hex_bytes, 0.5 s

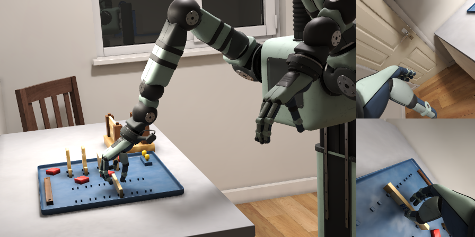R -208 519 1584, -1 100 0, -97 -1 -25, 20, tips 12 23 105, 20 56 105, 5 56 105, -8 34 56. L 177 288 1103, 0 100 0, 86 0 50, 81, tips 13 10 103, 18 -89 104, 3 -89 105, -11 -90 102. Base. Camera 554, -1 22 98, 100 7 0

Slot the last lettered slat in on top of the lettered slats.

7FD80483180E7FA7F7E9980B8798067E67CC8007E67C580D800800800800800800800800800000800800800800800800800800800800800800800800800
